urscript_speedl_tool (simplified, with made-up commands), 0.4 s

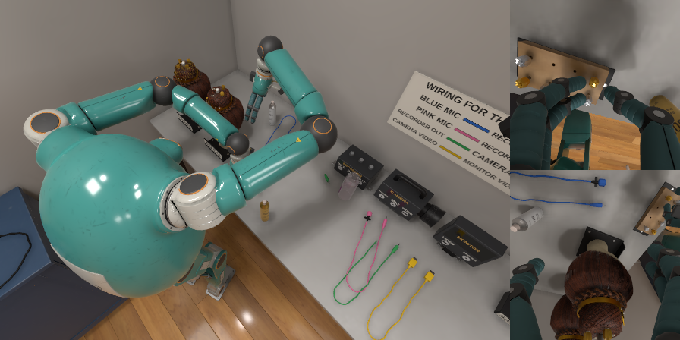R -17 667 719, -19 98 8, -38 0 -92, 122, tips 0 -70 145, 12 69 146, -12 70 146. L -80 873 517, 0 100 -1, 84 0 -54, 21, tips 0 19 146, 12 -18 147, -12 -18 147. Base. Camera 948, -3 84 55, 100 4 0

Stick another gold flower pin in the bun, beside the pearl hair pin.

right: speedl(in_tool([0.000, 0.000, 0.000, 0.00, 0.00, 0.00]), a=5)
right: rq_move(8)
right: set_thumb([0.000, 0.000, 0.000])
right: set_index([0.000, 0.000, 0.000])
right: set_middle([0.000, 0.000, 0.000])
left: speedl(in_tool([0.001, 0.000, 0.018, -0.01, 0.05, 0.00]), a=5)
left: rq_move(214)
left: set_thumb([0.000, 0.000, 0.000])
left: set_index([0.000, 0.000, 0.000])
left: set_middle([0.000, 0.000, 0.000])
set_base([0.000, 0.000, 0.000])
